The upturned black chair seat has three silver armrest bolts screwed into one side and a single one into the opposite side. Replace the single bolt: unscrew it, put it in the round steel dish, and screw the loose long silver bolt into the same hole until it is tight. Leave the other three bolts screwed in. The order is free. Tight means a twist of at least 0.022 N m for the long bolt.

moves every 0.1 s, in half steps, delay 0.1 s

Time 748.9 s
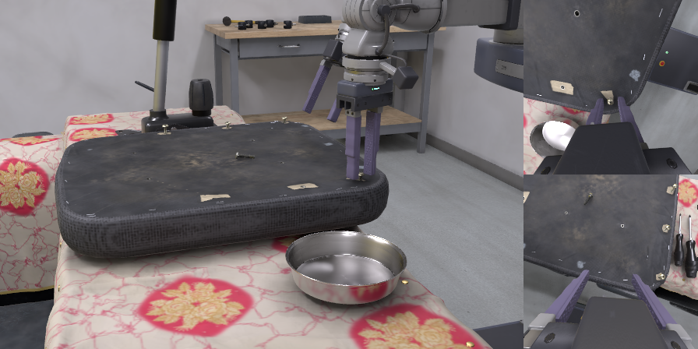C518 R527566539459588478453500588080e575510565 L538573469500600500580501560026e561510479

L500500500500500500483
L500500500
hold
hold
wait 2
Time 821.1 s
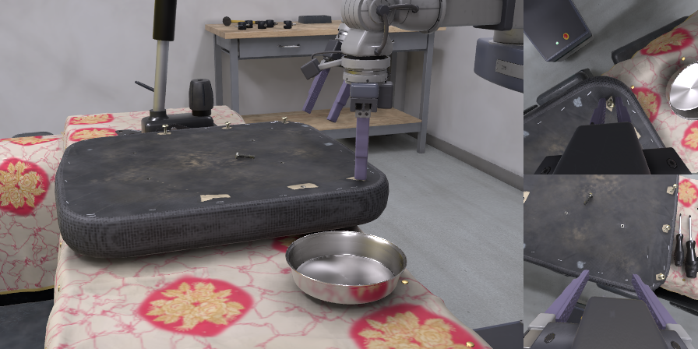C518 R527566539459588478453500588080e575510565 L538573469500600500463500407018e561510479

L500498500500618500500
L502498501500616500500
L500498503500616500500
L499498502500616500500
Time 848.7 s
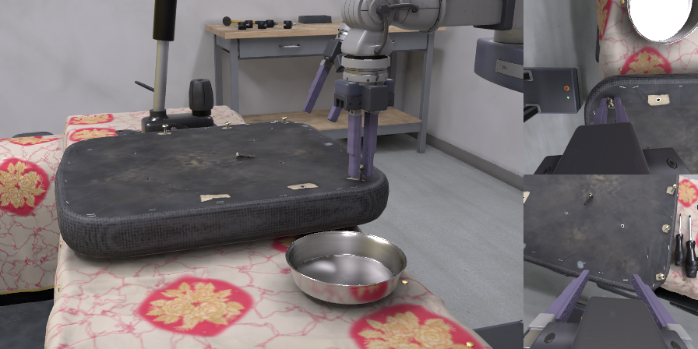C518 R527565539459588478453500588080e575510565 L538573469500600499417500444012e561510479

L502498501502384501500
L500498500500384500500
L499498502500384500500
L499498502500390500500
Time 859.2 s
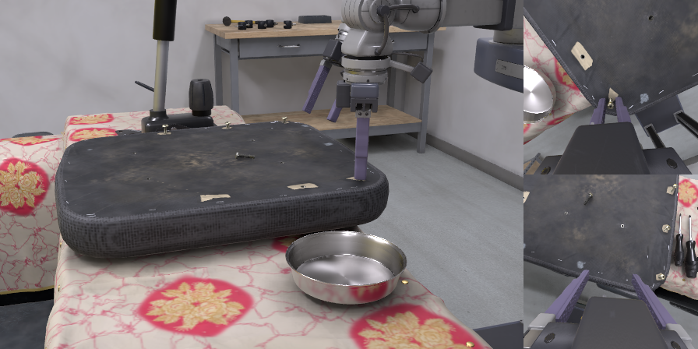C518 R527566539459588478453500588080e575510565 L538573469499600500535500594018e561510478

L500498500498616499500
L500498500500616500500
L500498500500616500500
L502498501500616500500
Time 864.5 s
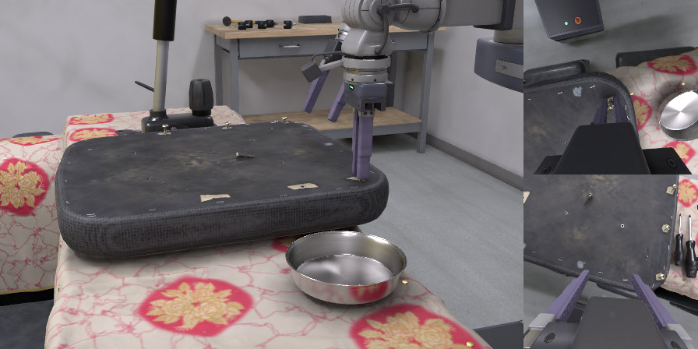C518 R527565539459588478453500588080e575510565 L538573469500600500516500401012e561510479

L502498501500552500500
L502498501500592500500
L499498502500612500500
L499498502500616500500
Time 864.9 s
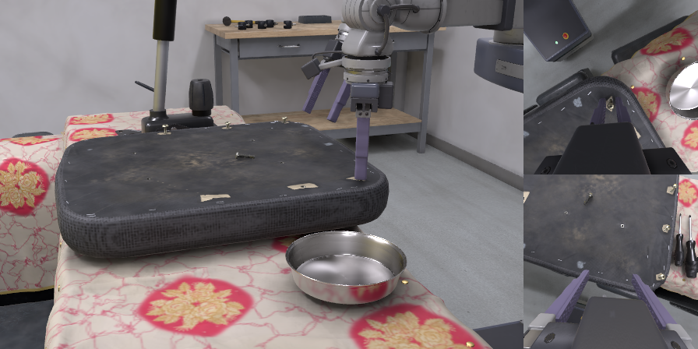C518 R527566539459588478453500588080e575510565 L538573469500600500463500407018e561510479

L500498500500616500500
L502498501500616500500
L502498501500618500500
L500498500500618500500
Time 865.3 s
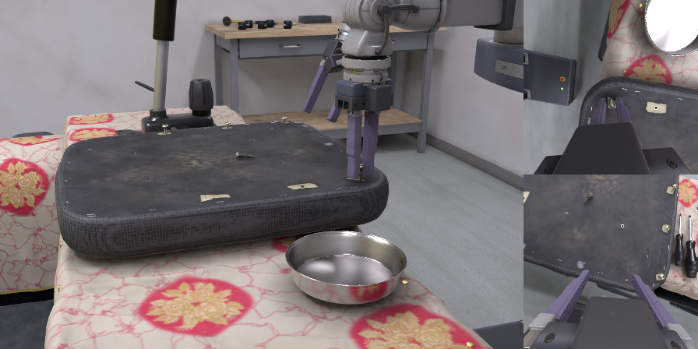C518 R527566539459588478453500588080e575510565 L538573469500600500406500465018e561510479

L500498500498616499500
L500498500498616499500
L502498501500616500500
L500498500500616500500
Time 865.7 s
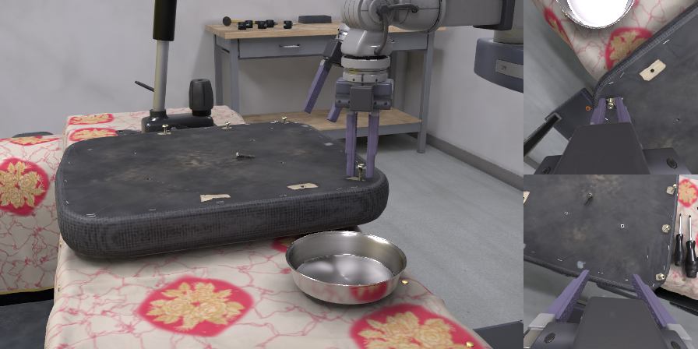C518 R527566539459588478453500588080e575510565 L538573469500600500411500546018e561510479

L500498500500616500500
L500498500500618500500
L502498501500616500500
L502498501500616500500
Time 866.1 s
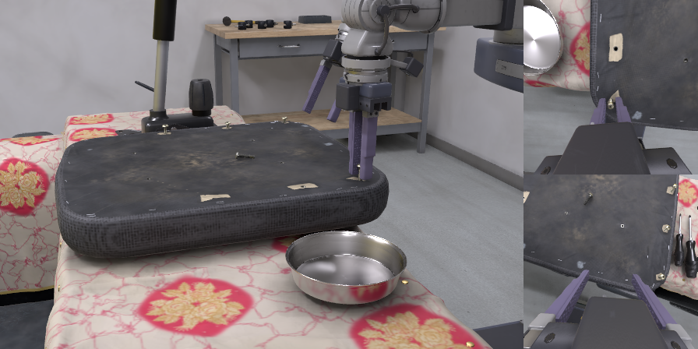C518 R527566539459588478453500588080e575510565 L538573469500600500474500597018e561510478

L502498501498616499500
L500498500498618499500
L499498502500616500500
L500498500500616500500
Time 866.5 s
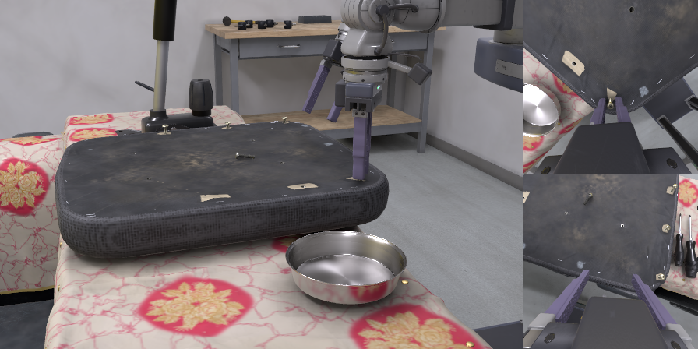C518 R527566539459588478453500588080e575510565 L538573469500600500554500584018e561510479

L500498500500616500500
L500498500500616500500
L502498501500614500500
L502498501500616500500
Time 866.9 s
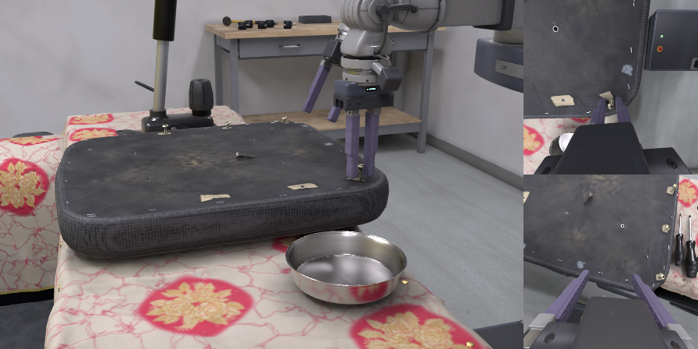C518 R527566539459588478453500588080e575510565 L538573469500600500599500517018e561510478

L500498500500616500500
L500498500500618500500
L500498500500616500500
L502498501500608500500
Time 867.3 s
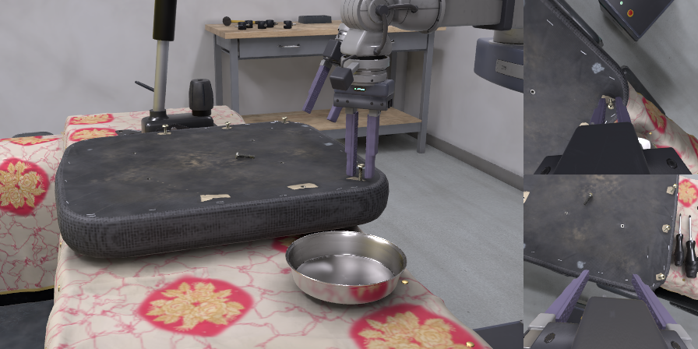C518 R527566539459588478453500588080e575510565 L538573469500600500579500438018e561510479

L500498500500570500500
L500498500500528500500
hold
hold
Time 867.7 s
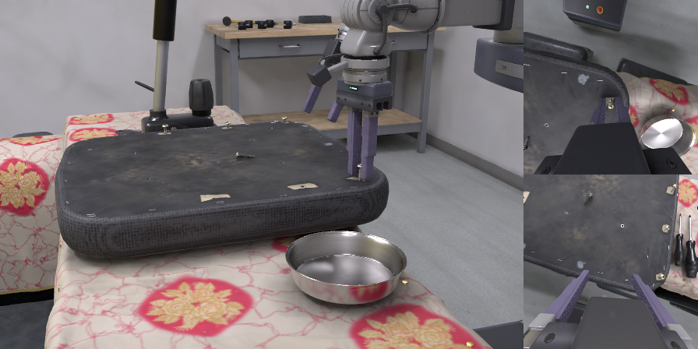C518 R527566539459588478453500588080e575510565 L537573469500600500556500417018e561510479

L502498501500498500492
L502498501500488500500
L500498500500450500500
L500498500500410500500
L500498500499388502500
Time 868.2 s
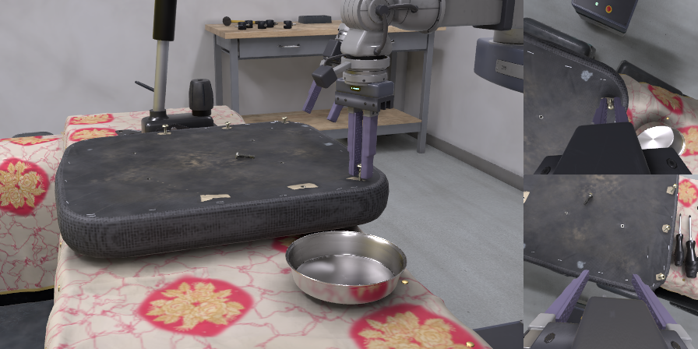C518 R527566539459588478453500588080e575510565 L538573469500600500580500440012e561510478

L500498500499386502497
L502498501500386500497
L502498501500384500500
L502498501500384500500
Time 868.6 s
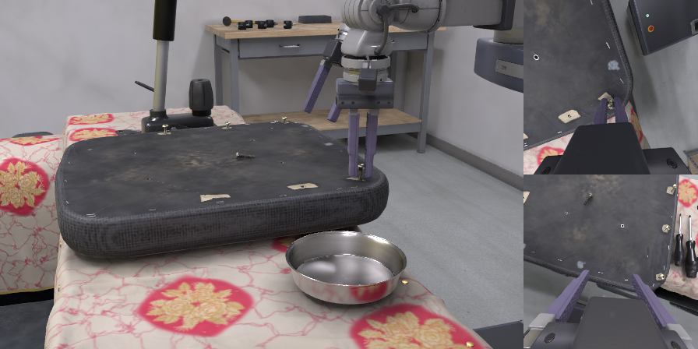C518 R527566539459588478453500588080e575510565 L538573469500600500598500518012e561510479

L500498500500382500500
L500498500500384500500
L500498500500384500500
L502498501500382500500
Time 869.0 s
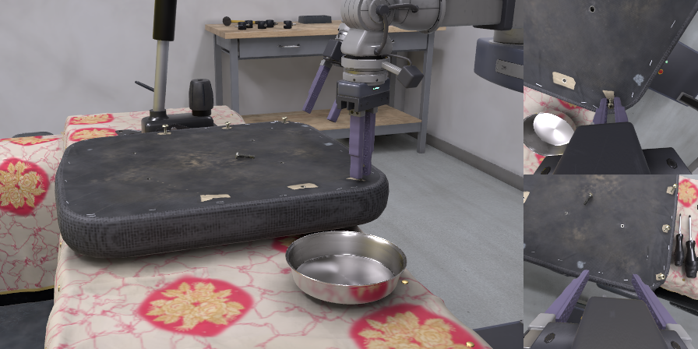C518 R527565539459588478453500588080e575510565 L538573469500600500553500585012e561510478

L502498501500382500500
L500498500500384500500
L500498500500386500500
L500498500500384500500
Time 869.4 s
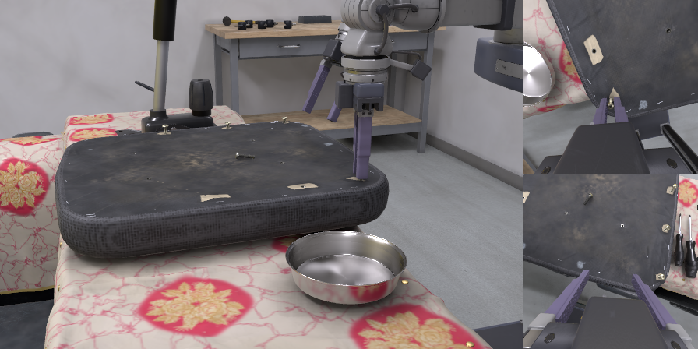C518 R527565539459588478453500588080e575510565 L538573469500600500473500596012e561510478

L502498501500384500500
L500498500500382500500
L500498500500384500500
L500498500500384500500
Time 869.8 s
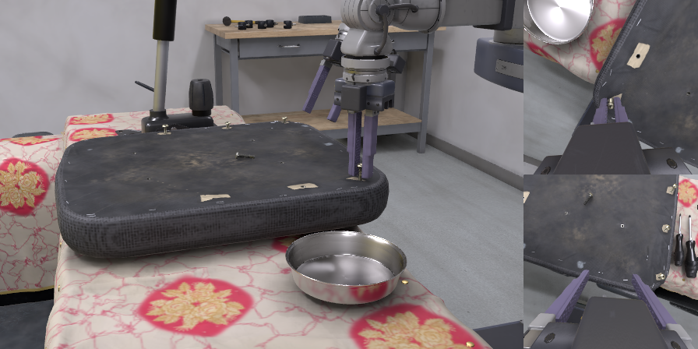C518 R527565539459588478453500588080e575510565 L538573469500600500410500545012e561510478

L500498500500382500500
L500498500500384500500
L500498500499384502500
L500498500499384502500
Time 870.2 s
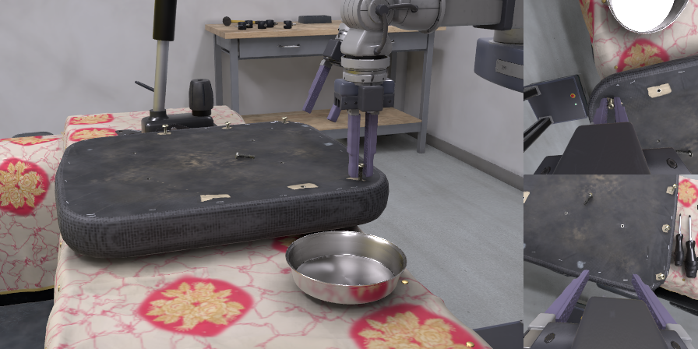C518 R527565539459588478453500588080e575510565 L538573469500600500407500463012e561510478

L502498501500384500500
L502498501502384501500
L500498500502384501500
L500498500500382500500
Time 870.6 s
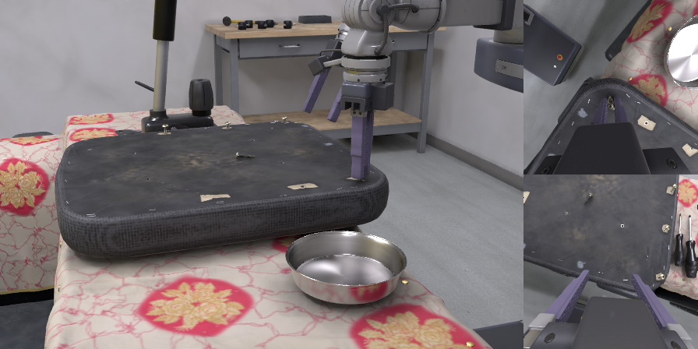C518 R527565539459588478453500588080e575510565 L538573469500600500464500407012e561510478

L502498501500390500500
L502498501500430500500
L500498500500472500500
hold
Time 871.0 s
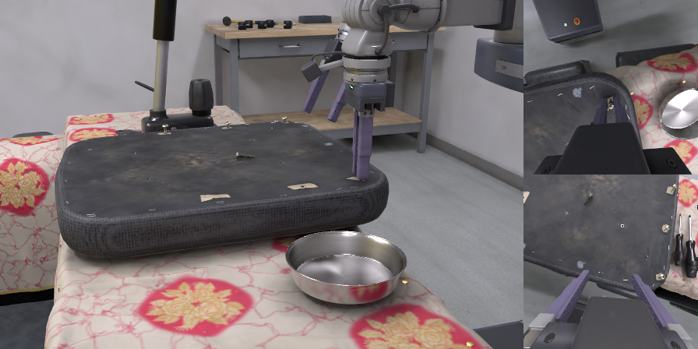C518 R527565539459588478453500588080e575510565 L538573469500600500516500401012e561510478

hold
L500498500500500500500
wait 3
L500498500500504500506
L502498501500514500500
L502498501500552500500
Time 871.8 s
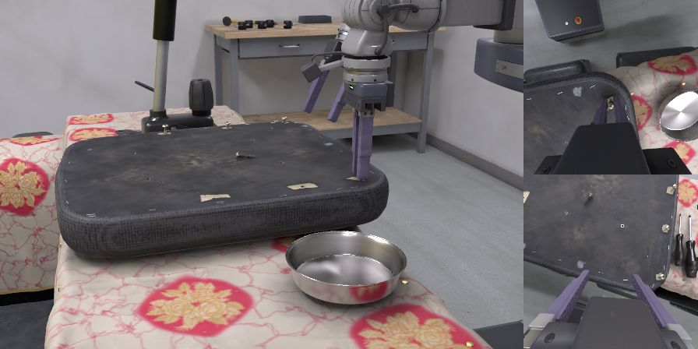C518 R527565539459588478453500588080e575510565 L538573469500600500516500401012e561510478

L500498500500592500500
L499498502500614500500
L499498502500616500500
L502498501500614500500
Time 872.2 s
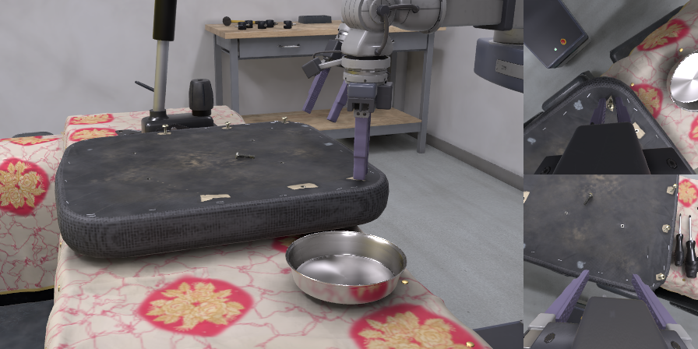C518 R527566539459588478453500588080e575510565 L537573469500600500453500412018e561510478

L502498501500614500500
L500498500500616500500
L500498500500616500500
L500498500500618500500
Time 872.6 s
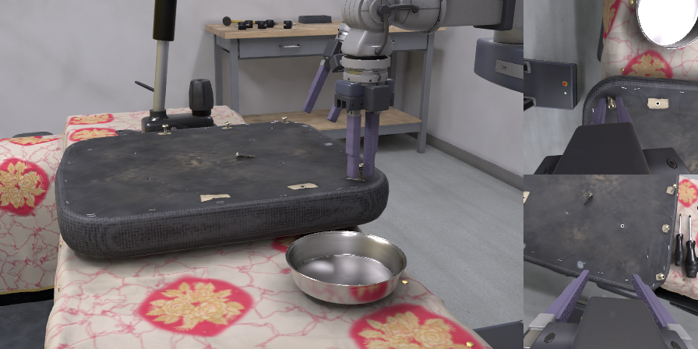C518 R527566539459588478453500588080e575510565 L537573469500600500403500474018e561510478

L502498501500618500500
L500498500500616500500
L500498500500616500500
L500498500500616500500
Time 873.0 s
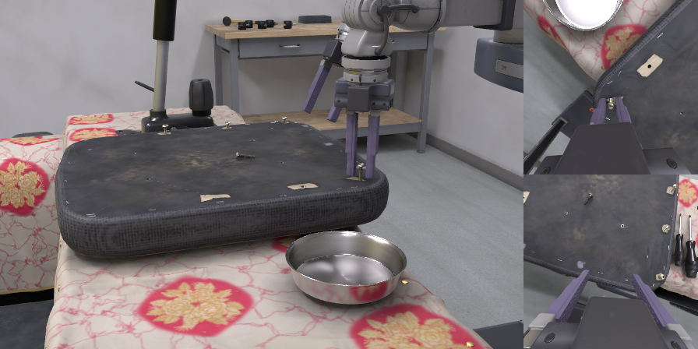C518 R527566539459588478453500588080e575510565 L537573469500600500416500554018e561510478

L502498501500618500500
L502498501500618500500
L500498500499616502500
L500498500499616502500
